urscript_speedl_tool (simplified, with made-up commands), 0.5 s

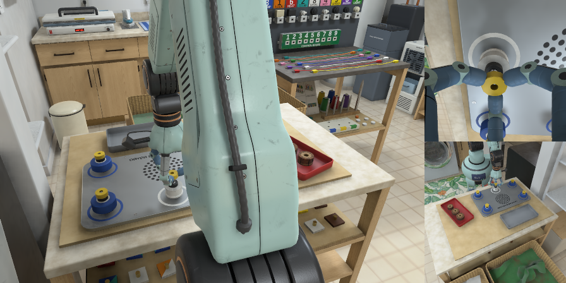R -98 448 597, 0 100 -1, 14 1 99, 22, tips 0 -19 132, 16 9 132, -16 10 132. Base. Camera 524, 0 50 86, 100 0 0

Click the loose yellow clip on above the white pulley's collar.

speedl(in_tool([0.000, 0.000, 0.025, 0.00, 0.00, 0.00]), a=5)
rq_move(242)
set_thumb([0.000, 0.000, 0.000])
set_index([0.000, 0.000, 0.000])
set_middle([0.000, 0.000, 0.000])
set_base([0.000, 0.000, 0.000])
